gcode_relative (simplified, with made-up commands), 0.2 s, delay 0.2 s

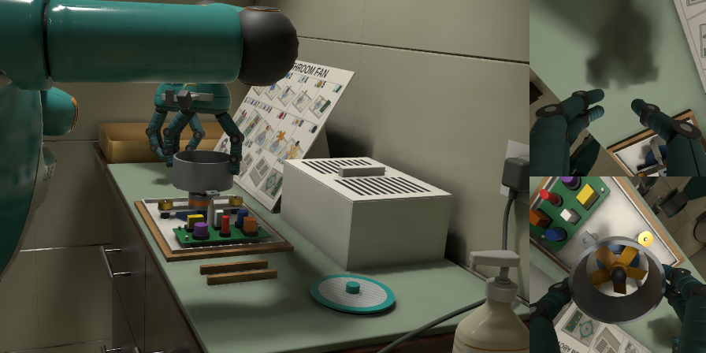R 406 33 116, 0 0 -100, -76 65 0, 98, tips 0 -59 146, 12 56 147, -12 56 147. L 405 248 85, 0 0 -100, 83 -56 0, 33, tips 0 26 146, 12 -25 147, -12 -25 147. Base. Camera 128 -963 362, 36 90 -25, 93 -35 6

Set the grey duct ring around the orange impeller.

T1 G91 G1 X-0.8 Y0.2 Z-3.3 A0.0 B0.0 C0.0 S83.6
T2 G91 G1 X0.0 Y0.0 Z0.0 A0.0 B0.0 C0.0 S33.7
